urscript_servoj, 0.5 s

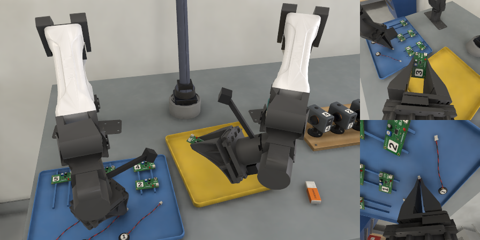R joints 10 28 96 60 85 59, 392 -191 17, -6 8 -100, 76 65 0, 5. L joints 26 31 88 65 32 75, 328 -14 137, -41 -75 -52, -82 55 -14, 29. Camera 903 -124 619, -81 10 -58, 12 99 0
servoj([0.1672, 0.4809, 1.6673, 1.0442, 1.4855, 1.0326]) # right
rq_move(239) # right
servoj([0.4481, 0.5442, 1.5400, 1.1378, 0.5540, 1.3069]) # left
rq_move(156) # left

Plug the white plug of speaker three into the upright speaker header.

rq_move(255) # right
servoj([0.4696, 0.5224, 1.5010, 1.1538, 0.5674, 0.9999]) # left
rq_move(190) # left
